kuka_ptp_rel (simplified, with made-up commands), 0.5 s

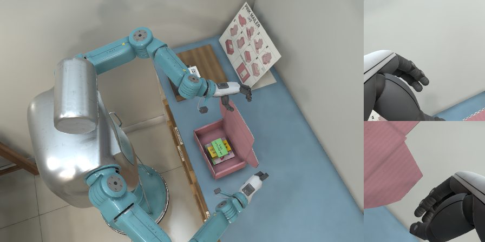R joints 51 67 -76 91 -77 -18 152, 587 -354 143, 66 19 -72, 69 20 69, 10, tips 15 34 124, 21 59 126, 4 59 125. L joints 100 6 -88 85 35 -66 94, 595 -105 364, 40 -34 -85, -90 0 -43, 58, tips 15 -9 125, 21 -83 125, 4 -82 125. Torso joints 391. Base. Camera 207 -544 1354, 14 42 -90, 92 -40 -4

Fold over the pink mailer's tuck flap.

R: GRIP(10.3)
L: PTP_REL {A1 -1.35, A2 -0.45, A3 -0.54, A4 -0.91, A5 -1.45, A6 0.85, A7 0.42}
L: GRIP(39.7)
L: SET_thumb({thumb_x 0.1, thumb_y -7.2, thumb_z 0.1})
L: SET_index({index_x -0.1, index_y 8.5, index_z 0.0})
L: SET_middle({middle_x 0.1, middle_y 7.5, middle_z 0.0})
